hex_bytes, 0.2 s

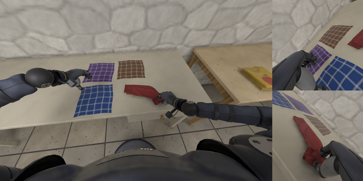R 176 571 307, -12 97 23, -45 -26 86, 1, tips 16 46 120, 20 62 126, 3 61 125, -13 56 122, -27 57 109. L -300 422 350, 4 99 14, -25 14 -96, 69, tips 15 -4 124, 21 -89 125, 4 -89 125, -12 -89 122, -27 -90 109. Base. Head -5 55. Camera 1394, 0 82 57, 100 0 0

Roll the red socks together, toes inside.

7FD80A7F48667F77FCFFF8008008008008008008008008007FF7F2802800800800800800800800800800468800800800800800800800800800800800800800800800800800800800800
